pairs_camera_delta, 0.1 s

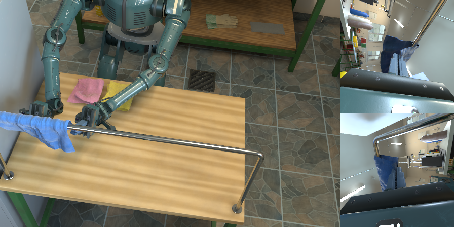R -501 47 1347, -23 33 -91, -22 90 38, 2. L -323 58 1346, -29 31 -90, 25 -89 -39, 2. Base. Camera 2210, 7 -61 -79

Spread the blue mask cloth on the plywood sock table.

R: position x=-1 y=+0 z=+0 rotation rx=+0.1 ry=+0.0 rz=-0.1 grip=-2 | L: position x=+0 y=+1 z=+0 rotation rx=+0.1 ry=+0.0 rz=-0.1 grip=-1 | base forward=-34 left=-2 turn_left=+0.5
